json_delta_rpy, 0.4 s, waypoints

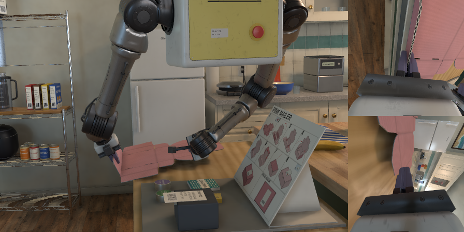R 351 -20 100, 95 -11 -31, 32 21 92, 0. L 532 259 35, 19 -43 -88, -17 -90 40, 3. Base. Camera -1168 486 506, 95 -27 -17, -28 -96 -3

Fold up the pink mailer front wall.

{"right": {"position": {"x": 2.1, "y": -19.1, "z": 0.7}, "rotation": {"roll": -3.6, "pitch": -5.9, "yaw": 0.1}, "grip": 0.49}, "left": {"position": {"x": -1.4, "y": -4.3, "z": -7.5}, "rotation": {"roll": 0.7, "pitch": -0.1, "yaw": 0.1}, "grip": 0.00}, "base": {"forward": -0.1, "left": -0.7, "turn_left": 0.0}}
